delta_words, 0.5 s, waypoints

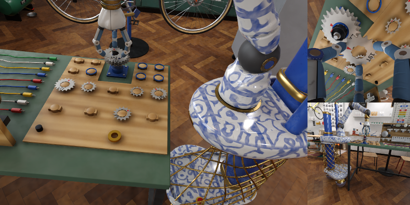R -111 401 652, 0 100 -1, 6 -1 -100, 62, tips 0 -36 147, 34 21 147, -35 21 146. Base. Camera 1401, 5 71 70, 100 -8 0

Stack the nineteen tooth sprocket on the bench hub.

R up 2 away 55 cw 9 close 15t500509497i489493497m510494498
